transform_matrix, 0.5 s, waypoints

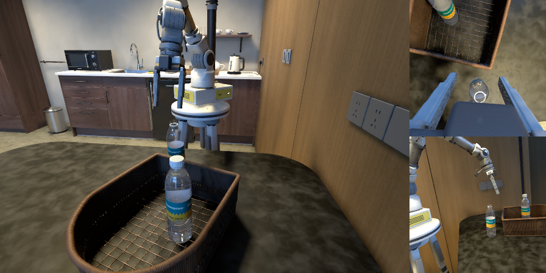R 388 -420 1050, 14 -22 -97, -84 -55 0, 70. Camera 967 -730 1209, -73 57 -38, 62 79 1
matrix: 0.529 -0.836 0.141 0.388 -0.808 -0.548 -0.215 -0.420 0.257 0.000 -0.966 1.050; gripper: 0.070

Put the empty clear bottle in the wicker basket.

matrix: 0.650 -0.739 0.174 0.321 -0.713 -0.673 -0.196 -0.328 0.262 0.003 -0.965 1.019; gripper: 0.080
